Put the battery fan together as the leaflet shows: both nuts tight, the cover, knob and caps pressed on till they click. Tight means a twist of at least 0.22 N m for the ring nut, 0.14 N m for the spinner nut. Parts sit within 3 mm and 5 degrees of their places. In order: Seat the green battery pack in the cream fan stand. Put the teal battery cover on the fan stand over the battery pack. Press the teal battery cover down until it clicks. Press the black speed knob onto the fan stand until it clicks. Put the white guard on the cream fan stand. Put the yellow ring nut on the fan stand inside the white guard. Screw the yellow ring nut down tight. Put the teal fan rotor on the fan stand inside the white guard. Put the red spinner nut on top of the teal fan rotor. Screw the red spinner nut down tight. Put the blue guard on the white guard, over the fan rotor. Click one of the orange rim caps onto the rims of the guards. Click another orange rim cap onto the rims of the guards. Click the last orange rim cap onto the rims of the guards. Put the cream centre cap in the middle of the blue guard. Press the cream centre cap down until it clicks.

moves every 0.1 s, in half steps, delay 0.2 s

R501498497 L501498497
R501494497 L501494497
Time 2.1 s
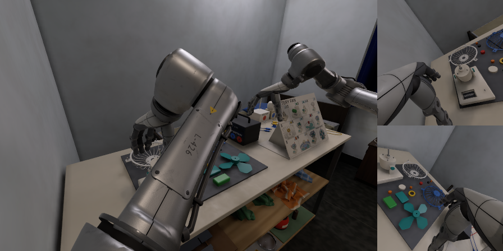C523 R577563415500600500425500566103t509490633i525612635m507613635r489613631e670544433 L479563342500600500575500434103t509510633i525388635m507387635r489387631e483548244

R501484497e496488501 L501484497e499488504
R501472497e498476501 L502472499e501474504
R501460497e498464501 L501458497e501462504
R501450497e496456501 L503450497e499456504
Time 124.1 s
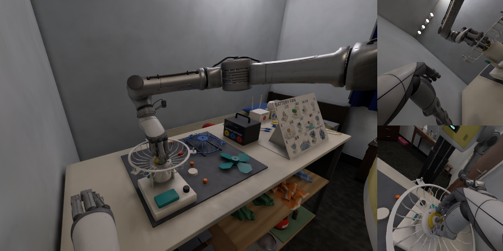C523 R472588379500600500551500414031t515527634i525575635m507575635r489543571e540519396 L445589313440559555524578442103t509510633i525388635m507387635r489387631e533601206

Ri501500500
R503532501
hold
Rt500499502i500499500m500499501
R504532499497502497500i500498500
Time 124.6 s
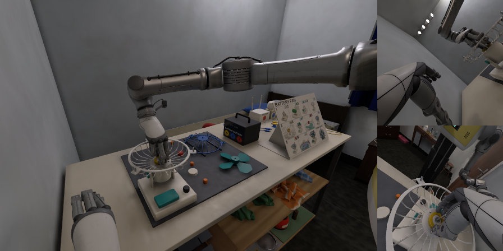C523 R472589379498600501551502414031t515528633i526576635m507575635r489543571e540520395 L445589312440559555524578442103t509510633i525388635m507387635r489387631e533601206

R504534499497518497500
R504536501497540497500m500498501
R504536501495564498500i499498500e552520545
R505536502495584498500t500498502e565518558
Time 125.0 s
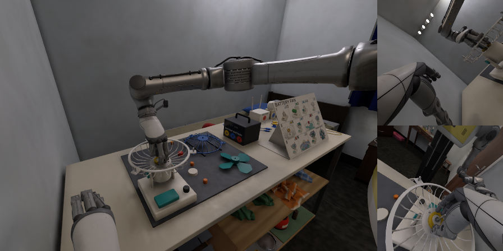C523 R472588379498600502543503410031t515528634i527575636m507576636r489543571e541520396 L445589312440559555524578442103t509510633i525388635m507387635r489387631e533601206

R505536502492594496500e576514560
R505536502493596498500i499497499m499497500e582506558
R505536502494596500500e577498551
R504538505494594500500i499497499e570488541
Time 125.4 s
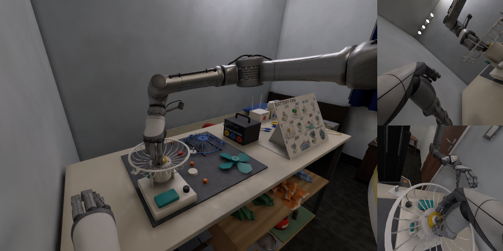C523 R472588379499600503475503403031t515528634i526575636m507576636r489543571e558517412 L445589312440559555524578442103t509510633i525388635m507387635r489387631e533601206

R504536505494586500500t499498501m500497499e550478529
R506538504492578501500e541480521
R508538504492574503500e536512517
R511538500494572502500t499497502i499497500m500497499e544554516
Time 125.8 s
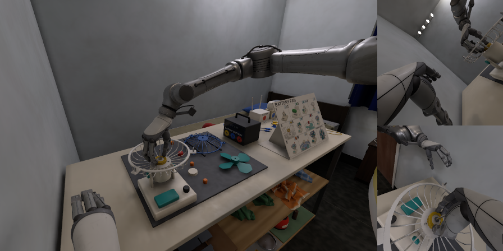C523 R471588379501600503427503432031t515527634i526575635m506575636r489543571e566511417 L445589312440559555524578442103t509510633i525388635m507387635r489387631e533601206

R510538499494572502500
R508538499494580502500
R508538499495590504500
R508538499498596505500t499497501m501498499
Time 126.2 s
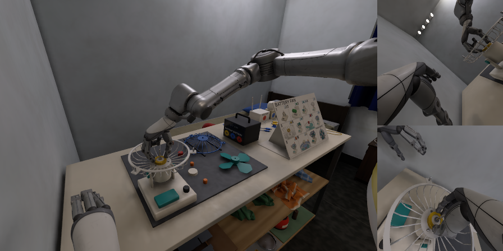C523 R471588380502600502402502478030t515528635i525574636m506574635r489543571e573514420 L445589312440559555524578442103t509510633i525388635m507387635r489387631e533601206

R508538499499596504500e479584471
R508538499499596503500
R506538498499596503500t499496500m500498499
R505538496501598502500e442564444
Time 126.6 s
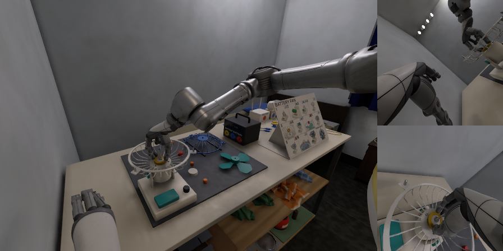C523 R472588380501600500415501552029t515528635i525573635m507573635r489543571e569531415 L445589313440559555524578442103t509510633i525388635m507387635r489387631e533601206

R504536494503596501500m500502501e436558438
R504536494502584499500i500501500e445552441
R504536492502568499500i500501500e453534451
R502534493504542499500t499495502e467516467
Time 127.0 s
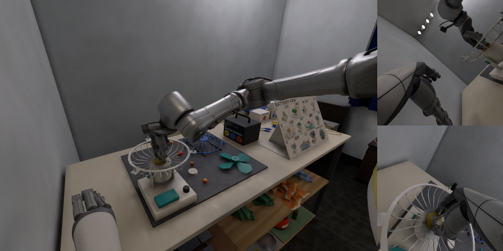C523 R473589380500600498465502594029t515528633i525573635m507574635r489543571e557540405 L445589312440559555524578442103t509510633i525388635m507387635r489387631e533601206

R501534496504518499500
R501534497504506499500i500499500
Rt499493502
Rt498490502i500502500m499502499
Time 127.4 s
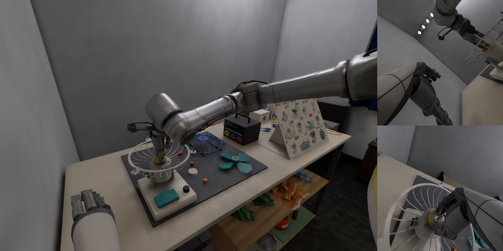C523 R472589380500600498482501598029t515529633i526575635m507575636r489543571e553540401 L445589312440559555524578442103t509510633i525388635m507387635r489387631e533601206

R502518499t497486502i500506500m499506499e497496499
R504500499t498488502i500503500m499502499e494468508
R503492497504480501500t497485502i500502500m500501500e503436527
R502492495503456501500t499494501m500500501e519440536
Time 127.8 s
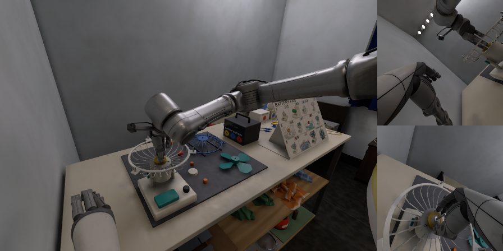C523 R472588380500600499483501598037t514525634i526579635m506579635r489543571e552537402 L445589313440559555524578442103t509510633i525388635m507387635r489387631e533601206

R504490499501438502500t501507500i500496500m501497501e535454541
R506494500500430500500t501510499i500499500m500499500
R504496501500428500500t502524494i499491498m500491497r500500498
R501498502499436503500t501503499i500498500m500498500r500501500
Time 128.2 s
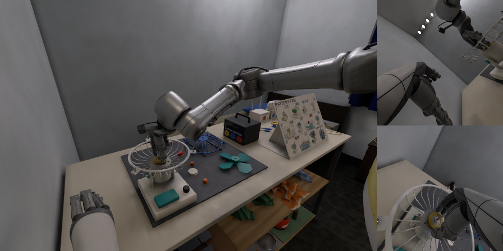C523 R472587379501600500445500583037t514524635i526576635m507577635r489543571e559527410 L445589312440559555524578442103t509510633i525388635m507387635r489387631e533601206

R500504500499458503500t500510497i499495499m500495499r500500499
R502506499t498492502i500502501m500502501r500500501
R503512497e503500501
R504520499t498491502m500503501e499506498
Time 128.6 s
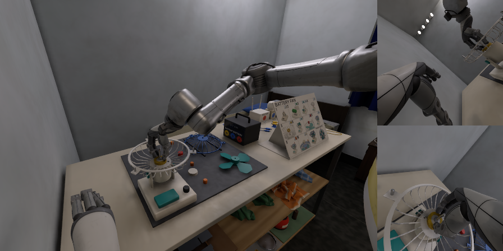C523 R472588380500600500422500562021t516535632i525572635m507572634r489543570e565525415 L445589313440559555524578442103t509510633i525388635m507387635r489387631e533601206

R504532499t498490502m500503501e501520496
R504542499t498489502
R504546499499500498500t498487503m500503502
Rm500504502
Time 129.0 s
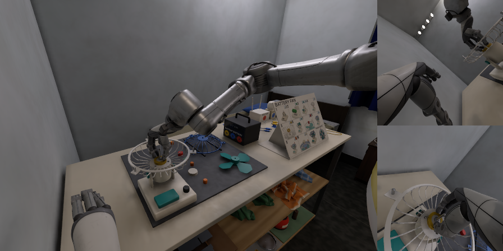C523 R472588380499600500422499562023t516534632i525574635m507573634r489543571e565525415 L445589312440559555524578442103t509510633i525388635m507387635r489387631e533601206

Rt499500501i500496499m500499500r500500499
Rt500511498i499491498m500494499r500500497
Rt501520494i499487496m500489497
R504546499501512497500t501521494r500500497
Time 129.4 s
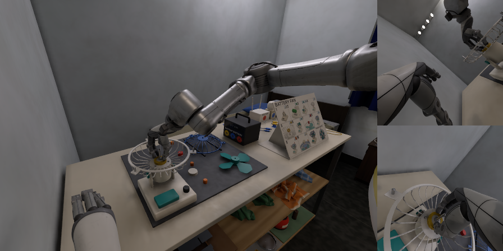C523 R472588380499600500421500562021t516534631i525572635m506571633r489544570e565525415 L445589312440559555524578442103t509510633i525388635m507387635r489387631e533601206

R506544498499524498500t498489504i500504502m500505503r500500502
R506544498499542496500t497486504i500504502r500500504
R504544499499550496500t497484504i499505502m500510503
R503544497499532496500t497482503i499507502m500509503r500500501
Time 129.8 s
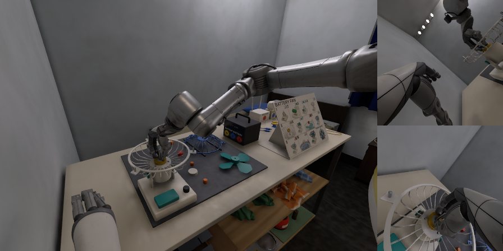C523 R472589380498600500429498570014t517538631i526570634m506567632r489543569e564527414 L445589312440559555524578442103t509510633i525388635m507387635r489387631e533601206

Rt496481504m500509504
Rt496479505m500510505
R498502501500500500500t496477504i500499499m501511505
Rt496475504i501498499m501512505
